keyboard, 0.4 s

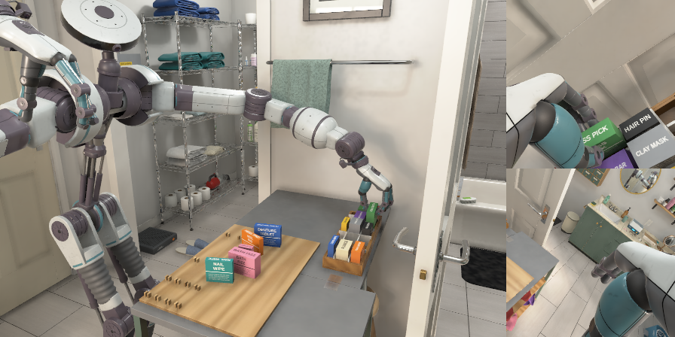R -354 100 665, 0 100 0, 95 0 -32, 119, tips 21 -14 152, 30 130 154, 6 130 155. L 439 558 1285, -3 99 10, -90 -7 43, 24, tips 22 -34 153, 34 -78 155, 9 -78 154. Base. Camera 1490, 0 29 96, 100 1 0

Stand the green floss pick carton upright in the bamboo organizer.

L> d1 f15 w4 k2 j2 x15
